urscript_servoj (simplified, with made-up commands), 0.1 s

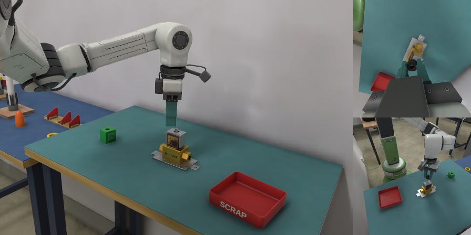R joints -51 62 71 86 -60 -104 -155, 843 65 135, 0 0 -100, 79 62 0, 26. Torso joints 517. Camera 183 -419 460, 76 54 -36, 59 -81 5
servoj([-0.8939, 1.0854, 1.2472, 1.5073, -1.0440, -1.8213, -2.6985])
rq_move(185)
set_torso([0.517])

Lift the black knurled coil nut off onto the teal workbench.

servoj([-1.0169, 1.1266, 1.3518, 1.6190, -1.1235, -1.7891, -2.4200])
rq_move(207)
set_torso([0.516])
